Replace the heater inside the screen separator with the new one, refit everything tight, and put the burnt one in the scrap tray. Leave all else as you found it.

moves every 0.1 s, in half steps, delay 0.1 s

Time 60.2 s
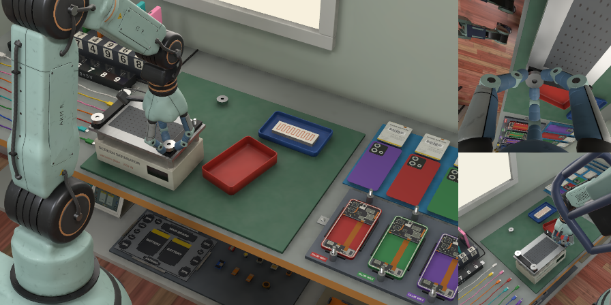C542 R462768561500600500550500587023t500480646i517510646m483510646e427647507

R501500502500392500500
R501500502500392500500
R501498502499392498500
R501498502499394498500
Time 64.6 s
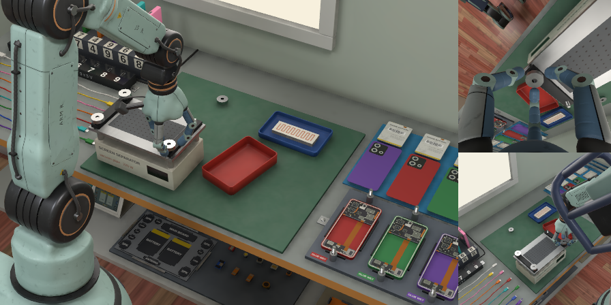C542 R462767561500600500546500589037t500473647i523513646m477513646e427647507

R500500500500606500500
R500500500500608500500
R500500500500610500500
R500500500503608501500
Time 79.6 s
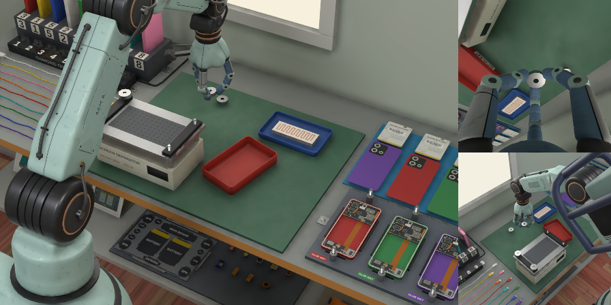C542 R484778617500600499541501591024t500481647i519511647m484510646e449677551

R509592520
R504574511
R502548504
R500522500
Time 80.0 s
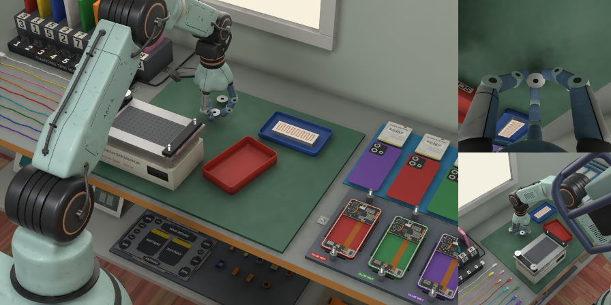C542 R485796621500600499545501589024t500481647i518511646m483510646e453686558

hold
hold
Rt501505498i493496497m505498498
Rt500502499i498499499m502499499
Rt500499500i501500500m499501500
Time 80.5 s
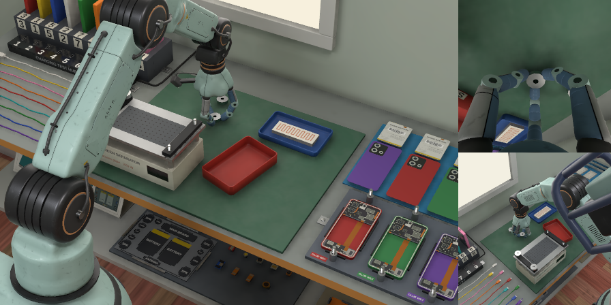C542 R485797621500600500545500589024t500481647i518511646m483510646e453686558

Rt500496500i503501500m497501500
Rt500494500i504502500m496502500
Rt500489500i507504500m493504500
Rt500488500i507504500m495503500
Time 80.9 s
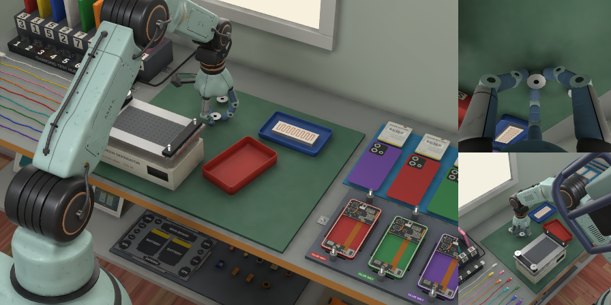C542 R485797621500600500545500589030t500479646i521512646m480511646e453686558

Rt500490501i505503501
R499498498t500493501m498501501
R499484498t500500501i499499500m501499500
R497466499500502500500t500507498i493496498m506496498
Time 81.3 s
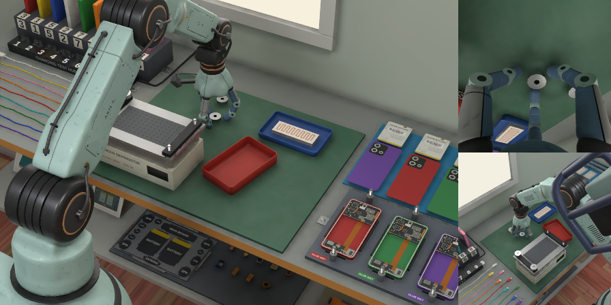C542 R485797621500600500545500589045t500468647i527516647m476514647e452685557

R488442500500514500500t500510498i491495497m509495497
R477422496500528500500t500501500i501500500m499501500
R471410493501558502500t500498501i503501501
R466410491501588502500i504502502m494503502
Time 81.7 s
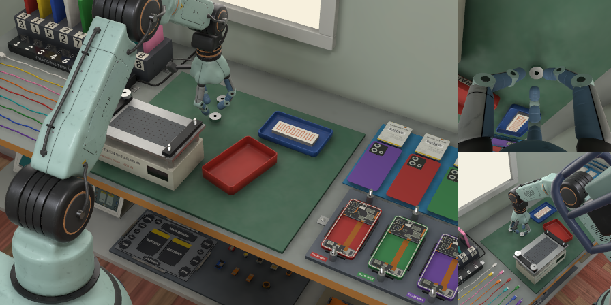C542 R482783620500600500559500581033t500474646i522512645m481511645e448676552

R458406491500604500500
R453412489498608501500m498501501
R439430485499610503500
R422450483501610502500
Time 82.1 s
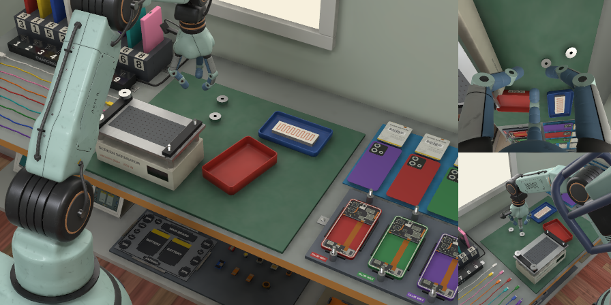C542 R472763618500600500599500515040t500472646i524514647m476514647e440666543

R410474481501608502500
R404494479501608502500
R403504478499610503500
R406506478499608503500
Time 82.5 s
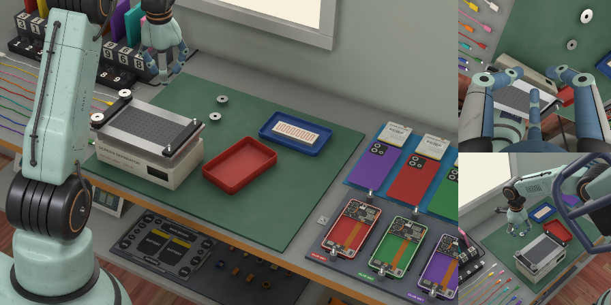C542 R452759613501600501578500437040t500472646i524514647m476514647e432659536

R414504481499602503500
R432504485501586502500
R455510488500556500500
R474514494498526501500
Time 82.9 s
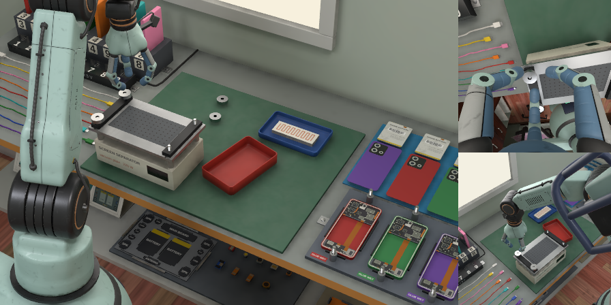C542 R435760609501600501519500402040t500472646i524514647m476514647e427656533

R487510498
hold
R500500500
hold
R500502500
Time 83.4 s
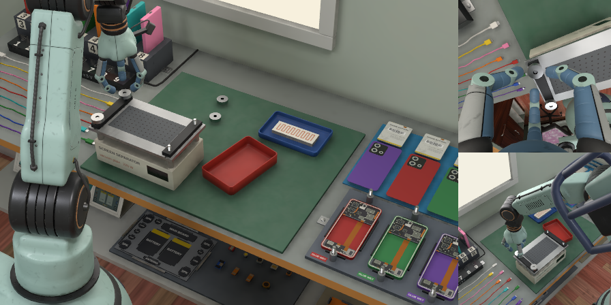C542 R433761608500600500513500401040t500472646i524514647m476514647e427657534

R502514499
R504524498
R502528499
R500526500
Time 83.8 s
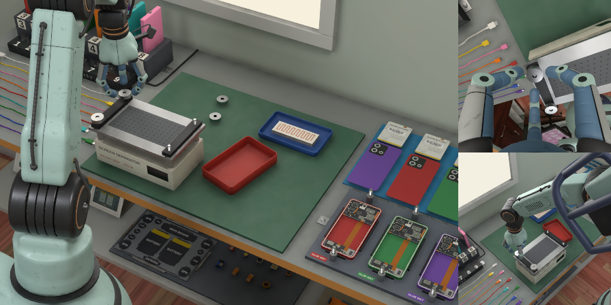C542 R433766608500600500513500401040t500472646i524514647m476514647e427658535

R500516500
hold
hold
hold
Rt500504500i496498500m505497500
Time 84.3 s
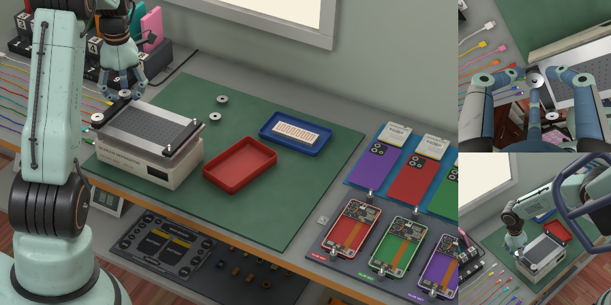C542 R433768608500600500513500401040t500472646i524514647m476514647e427658536

hold
R500500500501496502500t500504500i496498500
R500500500501494502500t500504500i496498500m505497500
R502500499500488500500t500504500i496498500m505497500
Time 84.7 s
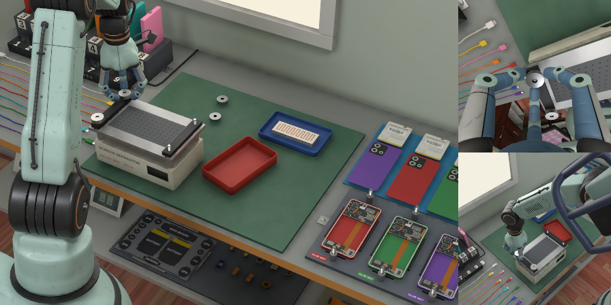C542 R433768608499600500515500401030t500477646i520512647m481511647e428658536

R502500499499480498500t500504500i496498500m505497500
R500500500500468500500t500499500i495497500m501500499
R500500500500456500500t500501499i498499499m503499498
R500500500502444499500t500511495i487492493m516492492
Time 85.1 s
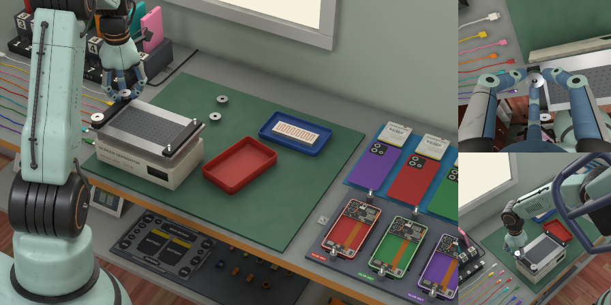C542 R433768608500600500538500407026t500478647i517511647m482509647e428658536

R501500502502432499500t500519491i478486485m525487485
R501500502500416500500t500519491i477486485m526487484
R501498502499406498500t500520490i475484483m528486482
R501498502499400498500t500521489i473482480m531485479
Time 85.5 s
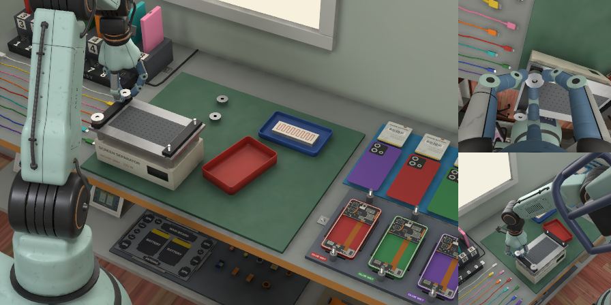C542 R433768608500600500585500447022t500481645i516511646m483507646e427658536

R501498502500398500500t500524487i470480477m534485476
R501498502500396500500
R501498502500398500500
R501498502500398500500
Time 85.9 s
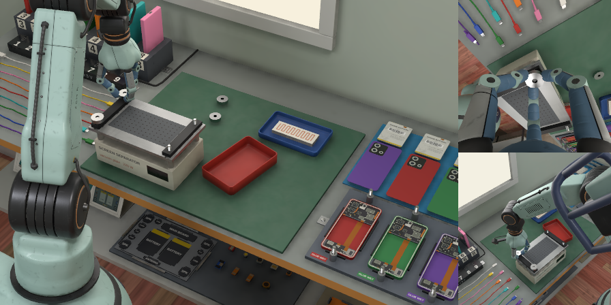C542 R433768608500600500597500522021t500481645i516511646m483507646e428658536

R499498503500400500500
R498498501502398499500
R498498501502398499500
R498498501499396498500t500523487i471480477m534487476
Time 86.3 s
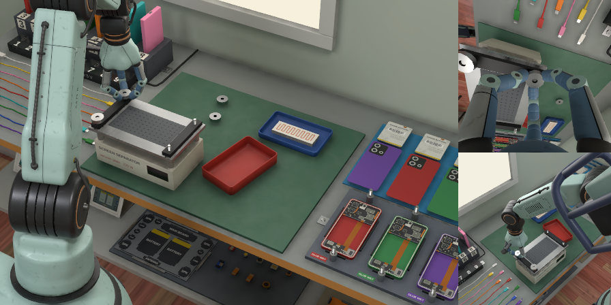C542 R433768608500600500554500584021t500481645i516511646m483507646e428658536

R498498501499398498500
R498498501500396500500
R498498501500396500500
R498498501500398500500
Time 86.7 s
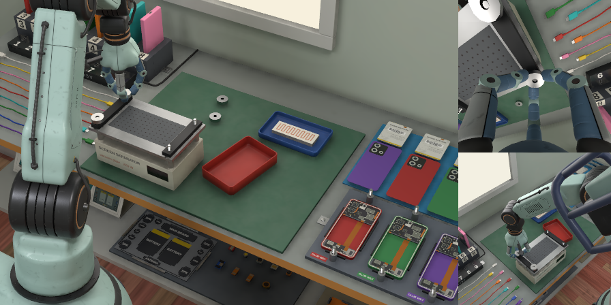C542 R434768608500600500479500598021t500481645i516511646m484508646e428658536

R497498499499398498500
R497498499499398498500
R499498498500396500500
R499498498500396500500m535487476
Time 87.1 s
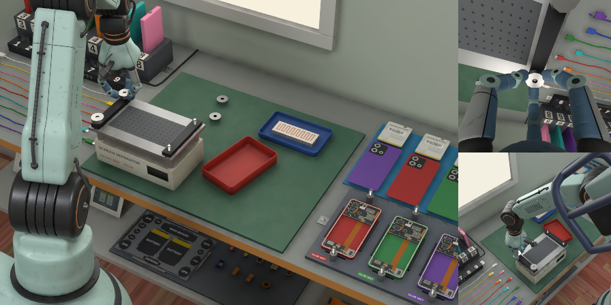C542 R433768609500600500416500554021t500481645i516511646m484508646e428658536

R499498498499398498500
R499498498499398498500
R499498498500398500500
R499498498500398500500
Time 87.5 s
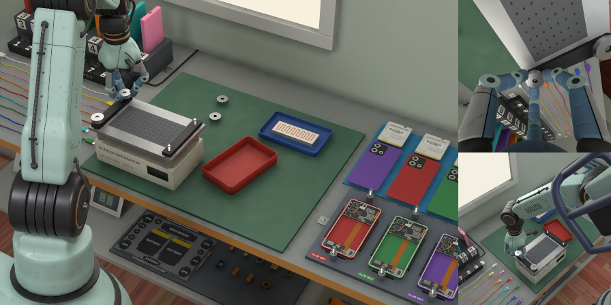C542 R433768609500600500402500480021t500481645i516511646m484508646e427658536

R501498497500396500500
R501498497499398498500
R501498497499400498500
R502498499500414500500
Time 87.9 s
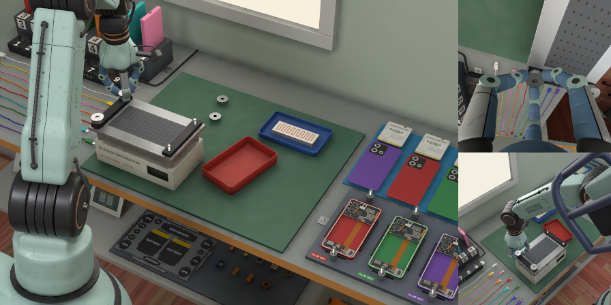C542 R433768608500600500445500417021t500481645i516511646m484508646e427658536

R502498499500432500500
R502498499500460500500
Ri471481478m535488475
hold
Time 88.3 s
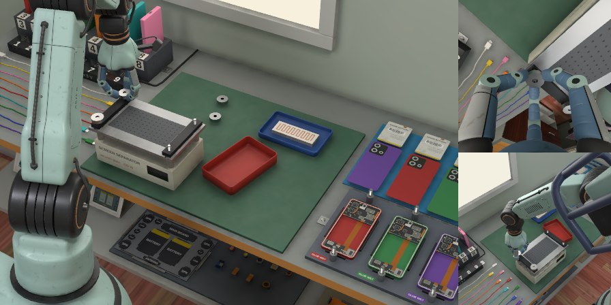C542 R433768608500600500475500403021t500481645i516511646m484508646e427658536

hold
R502498499502502499500t500512494i484489491m519492490
R504498498502508499500t500499500i499500500m500499500
R504498498500530500500t500498500i501501500m498500500
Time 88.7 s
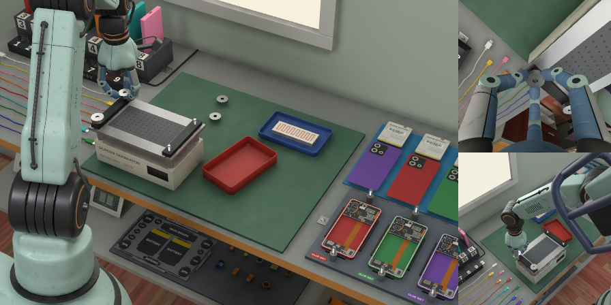C542 R433768608500600501473501404023t500481645i518510646m484509646e427658536

R502500499500558500500t500496500i503502500m496501500
R502500499500584500500t500496500i503502500m497502500
R500500500501600502500
R500500500501606502500t500499500m499501500
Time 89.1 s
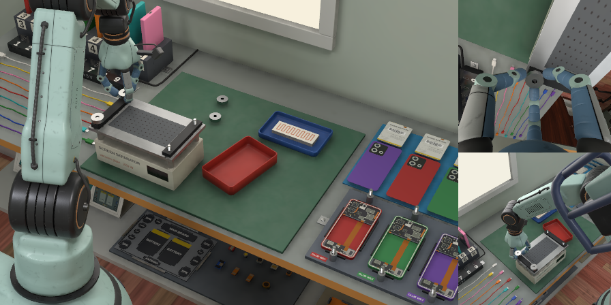C542 R433767608500600501424501435031t500476646i521512647m480511647e427658536

R500500500498606501500i502501500m497502500
R500500500498608501500t500499501
R500500500500608500500
R500500500501606502500t500498501
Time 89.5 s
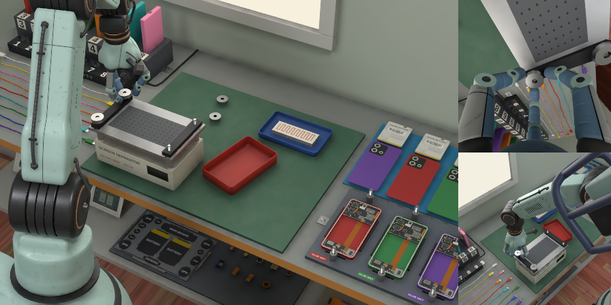C542 R433767608500600500401500511035t500475646i522513647m477513647e427658536

R500500500501608502500t500499500
R500500500500610500500
R500500500500606500500
R500500500501606502500
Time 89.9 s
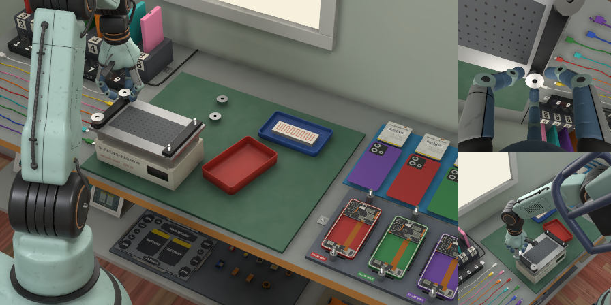C542 R433767608500600500440500580036t500474647i522513647m477513647e427658536

R500500500501610502500
R500500500500608500500
R500500500500606500500
R500500500501606502500
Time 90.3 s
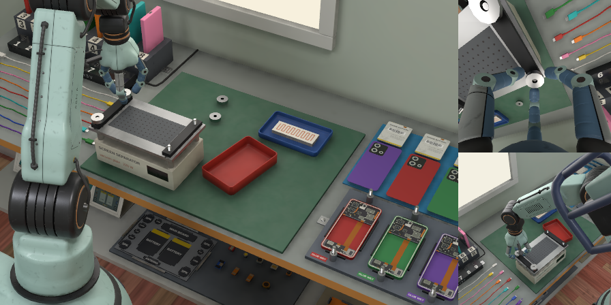C542 R433767608500600500518500598036t500474647i522513647m477513647e427658536

R500500500501608502500
R500500500501608502500
R500500500500608500500
R500500500498606501500
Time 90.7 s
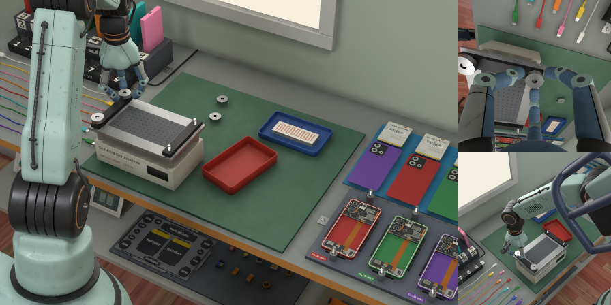C542 R433767608500600500584500554036t500474647i522513647m477513647e427658536

R500500500501610502500
R500500500501608502500
R500500500500602500500
R500500500500590500500
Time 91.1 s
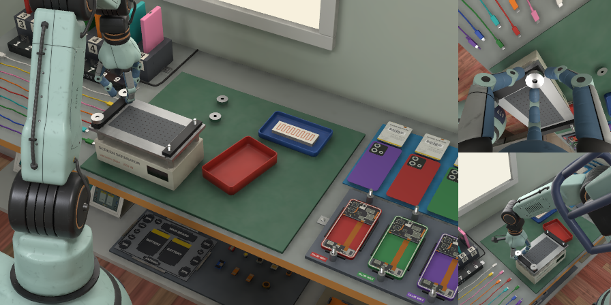C542 R433767608500600500597500475036t500474647i522513647m477513647e428658536

R500500500500568500500
R500500500500540500500
hold
R500500500500502500500
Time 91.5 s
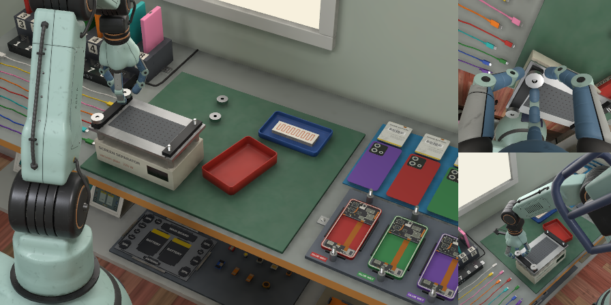C542 R433767608500600500584500445036t500474647i522513647m477513647e427658536

hold
Rt500505500i496497500m505498500
R500500500500498500500
Rt500505500i496497500m505497500
R500500500500494500500t500505500i495497500m505497500
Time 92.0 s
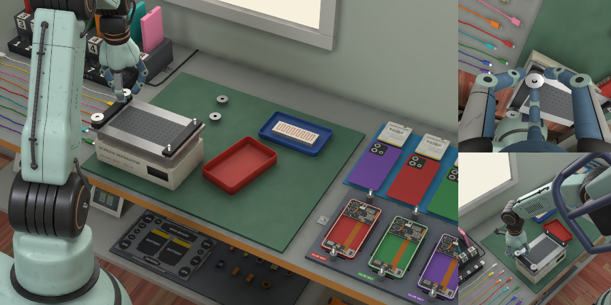C542 R433767608500600500584500446029t500478647i520511647m481511647e427658536

R500500500500488500500t500499500i495497500m505497500
R500500500500472500500t500501499i498499499m502499499
R500500500500452500500t500506497i493496496m508496496
R500500500500424500500t500512495i487492492m514493492
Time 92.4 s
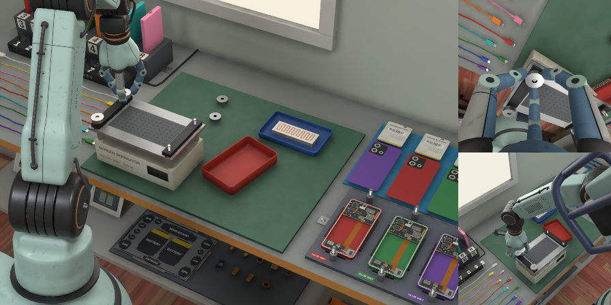C542 R433767608500600500592500460026t500478647i518511647m482509647e428658536

R501500502500404500500t500510496i489492494m513495494
R501498502500396500500i489491494m513495494
R500498500500392500500t500510496i488490493m515495493
R500498500502390499500t500512495i486489492m517494492
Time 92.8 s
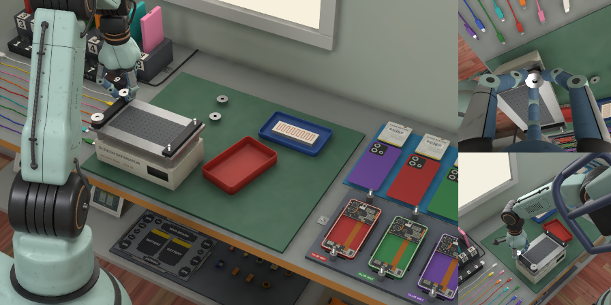C542 R433768608499600500595501531023t500480646i517511646m482508646e428658536

R498498501502392499500i486488491m518494491
R498498501499394498500
R499498503499394498500
R498498501500392500500
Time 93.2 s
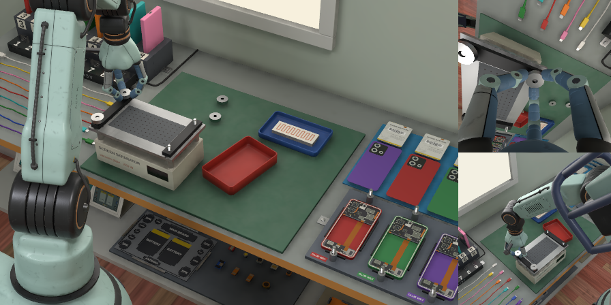C542 R433768608500600500542500591023t500480646i517510646m483508646e428658536

R498498501500392500500
R498498501499390498500
R498498501499392498500
R498498501500394500500
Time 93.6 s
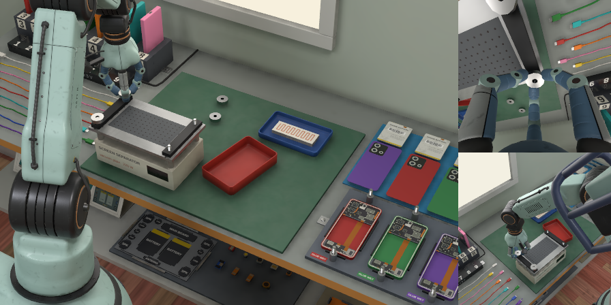C542 R433767608500600500461501592023t500480646i517510646m483508646e427658536

R498498501500392500500
R499498498500392500500m518495491
R499498498500392500500
R499498498500392500500
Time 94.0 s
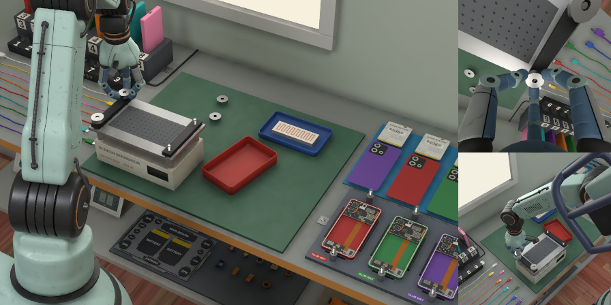C542 R433767608500600500406500534023t500480646i517510646m483509646e428658536

R499498498500392500500
R499498498501390497500
R499498498501392497500
R499498498500394500500
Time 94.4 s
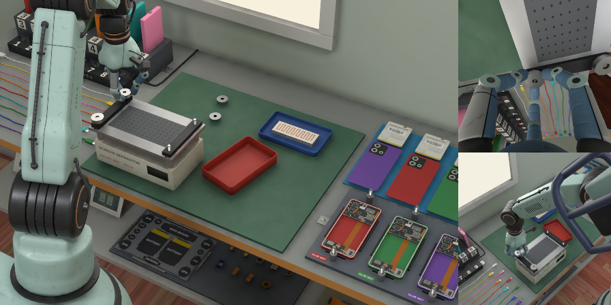C542 R433767609501600500411501455023t500480646i517510646m484509646e427658536

R502498499500394500500
R502498499500408500500
R502498499499430498500
R502498499499462498500
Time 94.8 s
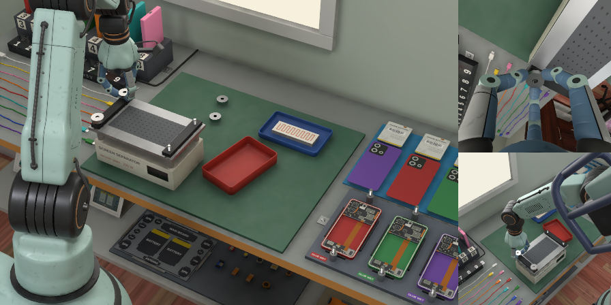C542 R433767608500600500464500407023t500481646i517510646m484509646e427658536

R502498499500486500500
hold
hold
R502498499500502500500t500509496i489491494m513496494
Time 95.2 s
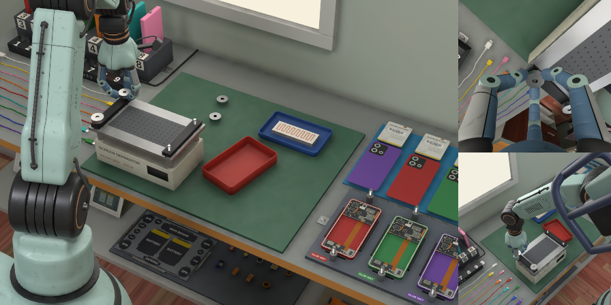C542 R433767608500600500475500403023t500481646i517510646m484509646e427658536

R502498499500508500500t500503499i496497498m505499498
R502498499500530500500t500499500i501501500m499501500
R502498499500556500500t500497500i503502500m497501500
R502500499500584500500t500495500i504503500m496502500
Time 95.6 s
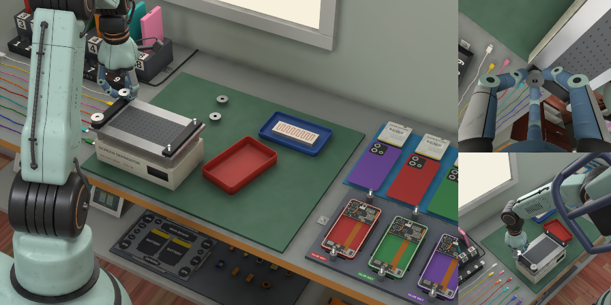C542 R433767608500600500455500411027t500478646i519511647m482511647e427658536

R500500500500602500500i503502500
R500500500501606502500t500498500
R500500500501608502500m498501500
R500500500500610500500t500499500m498501500
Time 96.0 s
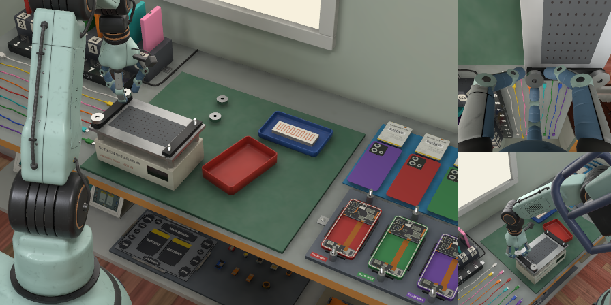C542 R433767608500600500405500470034t500475646i522513647m479512647e427658536

R500500500500610500500m498501500
R500500500501608502500
R500500500501608502500i501500500
R500500500498606501500
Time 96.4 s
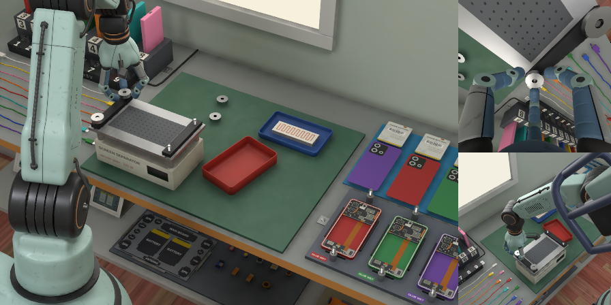C542 R433767608500600500414500550036t500474646i522513647m477513647e427658536

R500500500498606501500
R500500500501608502500
R500500500501606502500
R500500500500608500500
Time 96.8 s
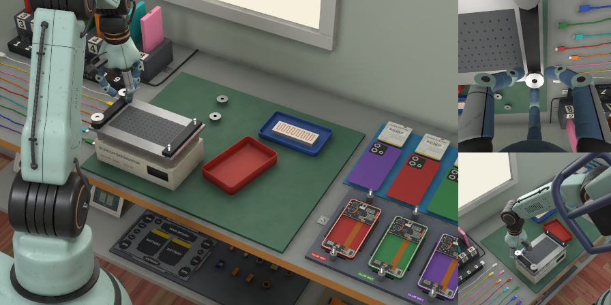C542 R433767608500600500477500597036t500474646i523513647m477513647e428658536

R501500502500608500500
R500500500500608500500
R500500500501608502500
R500500500501606502500
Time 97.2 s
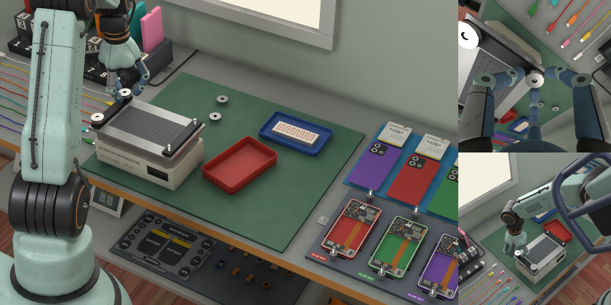C542 R433767608500600500557500582036t500474646i523513647m477513647e428658536

R500500500500606500500
R500500500500610500500
R500500500501606502500
R500500500501606502500
